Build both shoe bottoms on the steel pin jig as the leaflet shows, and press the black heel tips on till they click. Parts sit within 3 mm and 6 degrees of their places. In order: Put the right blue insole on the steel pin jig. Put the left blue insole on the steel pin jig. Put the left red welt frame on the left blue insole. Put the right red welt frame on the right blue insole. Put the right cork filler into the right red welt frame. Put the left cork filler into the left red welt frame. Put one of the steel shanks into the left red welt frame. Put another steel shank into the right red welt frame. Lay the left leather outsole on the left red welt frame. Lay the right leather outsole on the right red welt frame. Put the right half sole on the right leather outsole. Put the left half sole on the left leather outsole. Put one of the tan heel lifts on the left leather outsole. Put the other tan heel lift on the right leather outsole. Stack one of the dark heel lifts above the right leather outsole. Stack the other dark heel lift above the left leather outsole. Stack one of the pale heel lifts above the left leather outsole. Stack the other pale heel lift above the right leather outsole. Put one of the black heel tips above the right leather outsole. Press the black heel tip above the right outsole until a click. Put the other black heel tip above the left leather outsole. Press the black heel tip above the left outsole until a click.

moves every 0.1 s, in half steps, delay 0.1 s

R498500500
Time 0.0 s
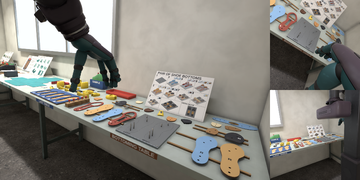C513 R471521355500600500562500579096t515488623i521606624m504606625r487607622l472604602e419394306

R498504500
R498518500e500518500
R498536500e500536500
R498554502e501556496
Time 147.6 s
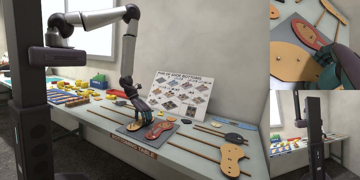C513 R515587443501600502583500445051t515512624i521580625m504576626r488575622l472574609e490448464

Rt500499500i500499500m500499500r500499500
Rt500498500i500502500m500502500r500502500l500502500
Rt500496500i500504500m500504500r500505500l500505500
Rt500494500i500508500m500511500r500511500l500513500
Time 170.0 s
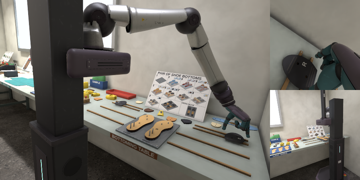C513 R628581419500600500579501439060t515495624i515595627m506544574r490540566l479539559e549463416

R512534523
R507526514
R501520504
R498518502
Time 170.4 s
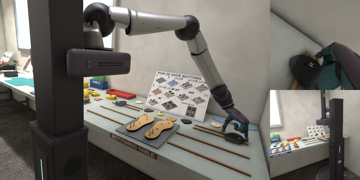C513 R631586422499600500579501439060t515495624i515595627m506544574r490540566l479539559e550470417

R496518499
R498516500
hold
Ri499507498
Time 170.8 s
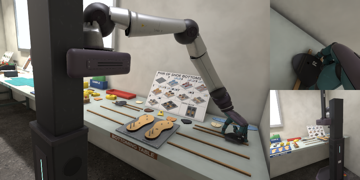C513 R631589422499600500579501439060t515495624i515595627m506544574r490540566l479539559e550473417

Ri499508497
Rt500507500i500507498
Ri500504499
Rt500506500
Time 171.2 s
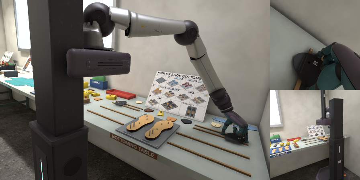C513 R630590422499600500579501439059t515498624i515600626m506544574r490540566l479539559e549473417

Rt500506500
Rt500507500
hold
Rt500506500
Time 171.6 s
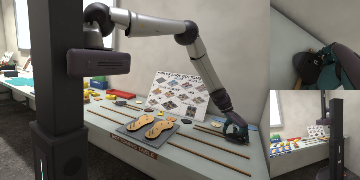C513 R630590422499600500579501439052t515506624i515602625m506544574r490540566l479539559e549473417

Rt500506500
Rt500501500i500499500
Rt500503500i500495501m500500498r500501498l500500499
Rt500502500m500500497l500500498
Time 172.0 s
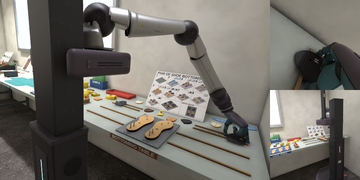C513 R630590422499600500579501439049t515509624i515603625m506544574r490540566l479539559e549473417

Rt500505500i500495501m500500497r500500497
Rm500500497r500500497l501501498
hold
Rl500501498
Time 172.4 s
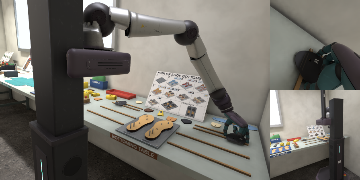C513 R630590422499600500579501439048t515509624i515601625m506544570r490541562l479540556e549473417

hold
R498496500
R498480500
R496458499
R492426500
R479406504498500500500e488400510
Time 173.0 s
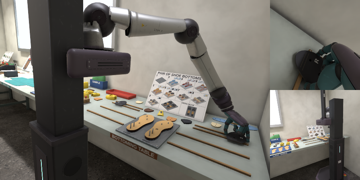C513 R630586422500600501579501439048t515509624i515601625m506544570r490540562l478540555e550467416

R442416514e479392530
R403446525e469400551
R373476529e460414565
R363490529e454430574
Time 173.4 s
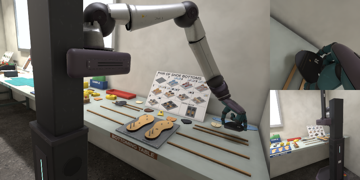C513 R620573425500600500579500439048t515509624i515601625m506544570r490540562l478540555e545449424

R361496530e449442579
R361498530e447452579
R360498532e443460578
R360498532e442468574
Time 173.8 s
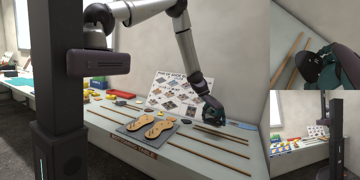C513 R596573431500600500579500439048t515509624i515601625m506544570r490540562l478540555e535440438

R363500531e441472569
R363498531e439476565
R363500531
R363500531
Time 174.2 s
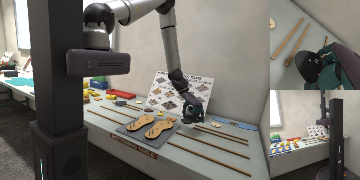C513 R572573436500600500579500439048t515509624i515601625m506544570r490540562l478540555e525436450

R363502531
R370510528
R402536520
R441562510
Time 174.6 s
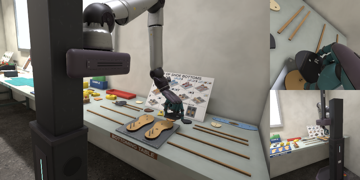C513 R549574442500600500579500439048t515509624i515601625m506544570r490540562l478540555e515436459

R475556503
R492532500
hold
R498502498
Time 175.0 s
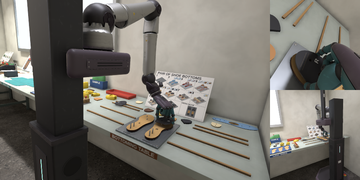C513 R544582443500600499579500439048t515509624i515601625m506544570r490540562l478540555e516443462

hold
R500500498
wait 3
R501500496
hold
R501500496
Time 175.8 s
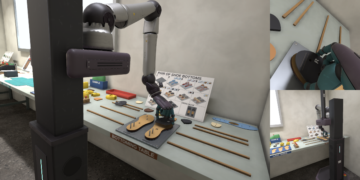C513 R544582443500600500579500439048t515509624i515601625m506544570r490540562l478540555e516443462

hold
hold
R500502498500502502500
R500506500499502506500
R500510500
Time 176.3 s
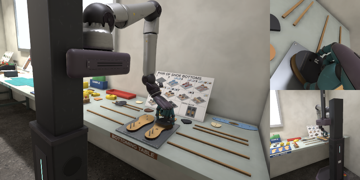C513 R545582443499600499579500438048t515509624i515601625m506544570r490540562l478540555e517443462

R500510500
R500512498
R500512498
hold
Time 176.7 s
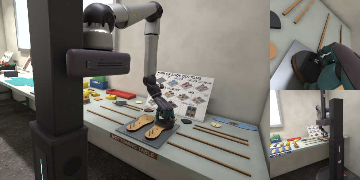C513 R545585443497600499579502438048t515509624i515601625m506544570r490540562l478540555e518445462

R500504498
hold
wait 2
Rt501504500i500497501
Rt500501500i500499500
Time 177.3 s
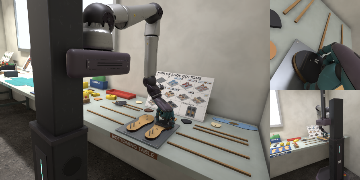C513 R545585443497600499579502438048t515509624i515601625m506544570r490540562l478540555e518446462

Rt500499500i500501500
Rt500497500i500503499
Rt500495500i500504499
Rt501482500i501504499m500500502r500500502l500500502
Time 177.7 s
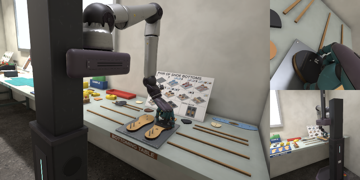C513 R545585443497600499579502438052t515507624i515603624m506544570r490540562l478540555e518446462

Rt500482499m500500503
Ri500499500m500500504r500500502
Rr500500502l500500501
Rr500500502l500500501
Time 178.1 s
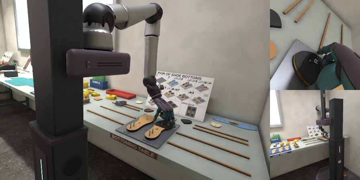C513 R545586443497600499579502438071t515489623i515605624m506544573r490540564l478540557e518446462

hold
hold
Rr500500501l501499501
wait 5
R498494498
R496464501
R490432508
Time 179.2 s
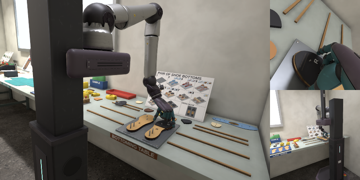C513 R545585443497600499579502438071t515488623i515605624m506544574r490540566l479539559e517444461

R471424533
R447440560t500506501i500494502
R427468585500498500500t500508502i500489503r500500499
R417486595t500505501i500495502r499500500
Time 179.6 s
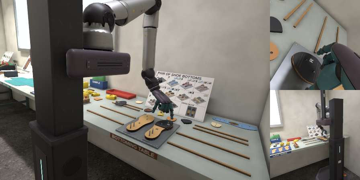C513 R539574450497600499579502438066t515492624i515602625m506544574r490540566l479539559e512434461

R414496601i500499500
R414500601500498498500e451510539
R414500601e451514539
R414500599e451518537
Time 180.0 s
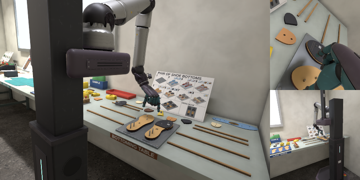C513 R524573467498600499579501439061t515495625i515598625m506544574r490540566l479539559e504435467

R412500598502498500500r501500500
R414500599
R414498601
R414498601
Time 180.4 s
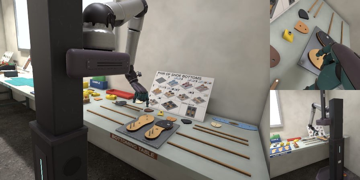C513 R509573485499600500580501440062t515495625i515599625m506544574r490540566l479539559e496439472

R414500601500498498500
R414500599
R414500599e442544533
R414500599502498500500e441546531
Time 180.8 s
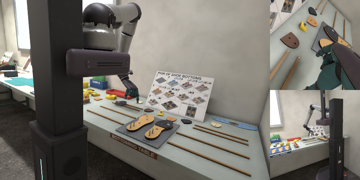C513 R494573503499600499580500440062t515495625i515599625m506544574r491540566l479539559e487446478

R414500599
R417506595
R435528574
R457550550
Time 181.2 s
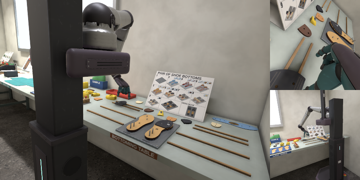C513 R479574520499600500581500441062t515495625i515599625m506544574r491540566l479539559e477456483

R479546522
R492528509
hold
hold
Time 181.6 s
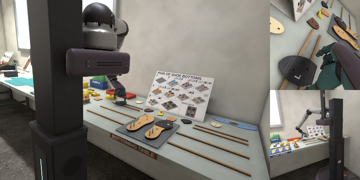C513 R475581525499600500581500441062t515495625i515599625m506544574r491540566l479539559e475464484

hold
R512512511500492498500
R522524523500486498500
R522530523
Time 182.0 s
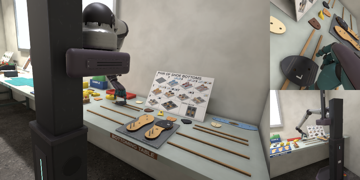C513 R477583527500600500583500444062t515495625i515599625m506544574r491540566l479539559e474466484

R514526513
R504522501502498500500
R500520498
R500518498
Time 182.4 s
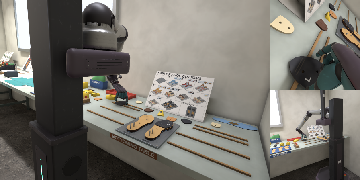C513 R479587529500600500584500446062t515495625i515599625m506544574r491540566l479539559e474471485

R500516498
R500510498
hold
hold
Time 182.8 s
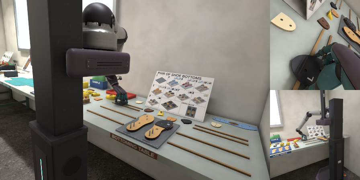C513 R479590529500600500584500446062t515495625i515599625m506544574r491540566l479539559e474473485

hold
Rt500504500i500495500
hold
Rt500504500i500495500
Rt500504500i500495500
Rt500504500i500495500
